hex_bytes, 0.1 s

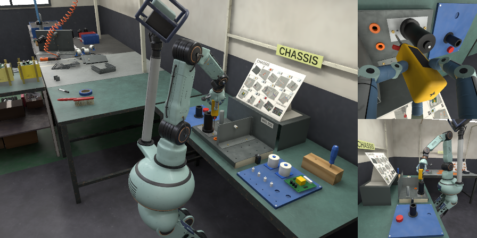R 222 719 1613, 2 87 49, 5 -50 87, 39, tips 0 -25 144, 26 15 146, -24 14 145. Base. Camera 961, 0 45 89, 100 0 0

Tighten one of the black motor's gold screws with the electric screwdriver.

800800800800800800D40800800800800800800800800800800800800
